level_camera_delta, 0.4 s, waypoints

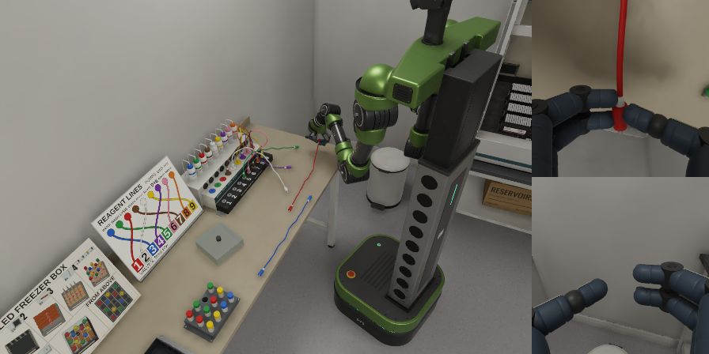R 740 1192 1935, 22 6 97, 97 -8 -21, 22, tips 0 -20 130, 12 19 131, -12 19 131. L 179 1261 1648, 10 99 14, -94 5 34, 4, tips 0 11 125, 12 -10 129, -12 -11 130. Base. Camera 2121, -5 67 74, 100 7 0

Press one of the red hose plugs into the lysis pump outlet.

R500500500500500500501t500500500i500500500m500500500 L468427467518458462496t500483488i500515491m500518489 B500500500
